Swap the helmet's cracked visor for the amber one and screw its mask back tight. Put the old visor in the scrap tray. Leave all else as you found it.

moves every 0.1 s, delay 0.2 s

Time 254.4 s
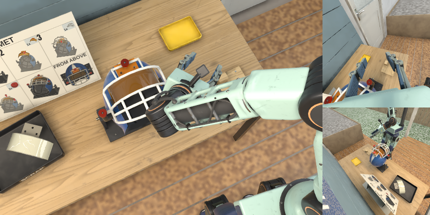C572 R530719352541557571587500451069e562616291

hold
hold
hold
hold
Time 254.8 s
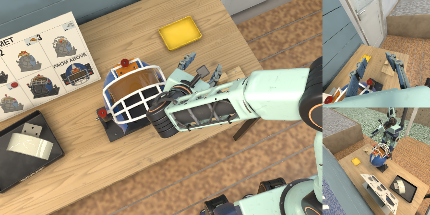C572 R530719352541557572587500451069e562616291

hold
hold
hold
hold
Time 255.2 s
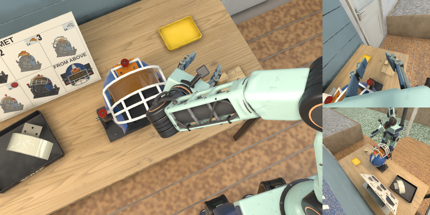C572 R530719352541557572587500451069e562616291

done
